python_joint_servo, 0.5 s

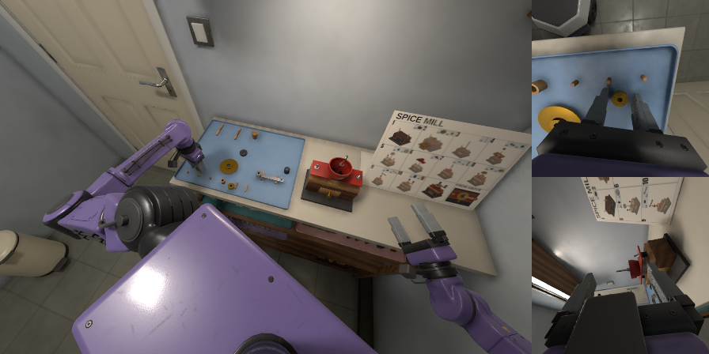R joints 102 72 39 124 96 -41 -93, 490 -147 179, 67 74 0, 0 0 -100, 94. L joints 125 132 50 113 -82 -106 31, 259 563 23, 0 0 -100, -14 99 0, 41. Torso joints 810. Base. Head 40 58. Camera 103 45 661, 41 34 -85, 64 -77 0
right.servo_j([1.788, 1.248, 0.677, 2.168, 1.673, -0.714, -1.620])
right.gripper.move(0.094)
left.servo_j([2.180, 2.308, 0.869, 1.974, -1.433, -1.855, 0.542])
left.gripper.move(0.041)
torso.move(0.810)
base.move(0.000, 0.000, 0.000)
head.move(0.696, 1.011)

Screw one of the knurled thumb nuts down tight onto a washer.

right.servo_j([1.787, 1.247, 0.678, 2.167, 1.674, -0.716, -1.620])
left.servo_j([2.187, 2.313, 0.854, 1.968, -1.447, -1.845, 0.534])
left.gripper.move(0.001)
base.move(0.000, 0.000, 0.001)
